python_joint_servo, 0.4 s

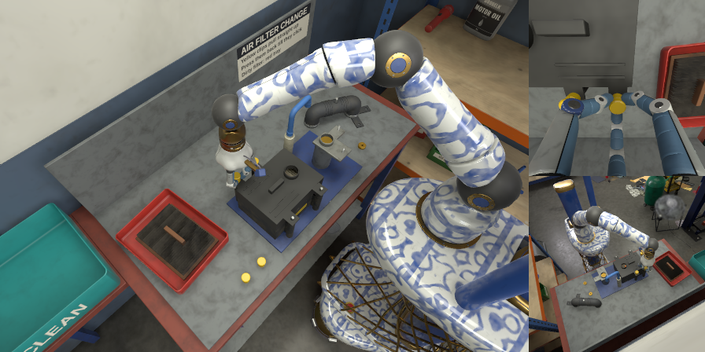R joints -9 49 35 79 -30 62 -11, 538 278 971, 1 0 -100, 50 87 0, 14, tips 0 -14 146, 14 8 146, -13 7 146. Torso joints 588. Base. Camera 161 575 1725, 36 -39 -85, -73 -69 1
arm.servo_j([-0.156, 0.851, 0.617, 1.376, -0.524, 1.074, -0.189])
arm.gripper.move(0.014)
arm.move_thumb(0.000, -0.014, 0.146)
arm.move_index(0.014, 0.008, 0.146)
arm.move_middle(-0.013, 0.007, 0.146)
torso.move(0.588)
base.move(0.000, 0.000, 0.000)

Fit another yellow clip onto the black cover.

arm.servo_j([-0.164, 0.876, 0.604, 1.377, -0.534, 1.049, -0.185])
arm.gripper.move(0.021)
arm.move_thumb(0.000, 0.011, 0.129)
arm.move_index(-0.019, -0.011, 0.120)
arm.move_middle(0.020, -0.012, 0.119)
